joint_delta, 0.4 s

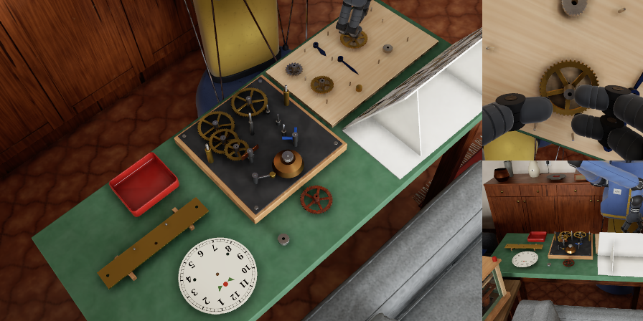R joints 118 6 -107 125 -63 16 -97, 487 130 880, 0 0 -100, 60 -80 0, 18, tips 0 -21 158, 15 20 160, -15 20 160. Torso joints 551. Camera 1396 -489 1929, -52 13 -84, 39 91 -10

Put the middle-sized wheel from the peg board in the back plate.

R496501497499501497498501t500500500i500500500m500500500
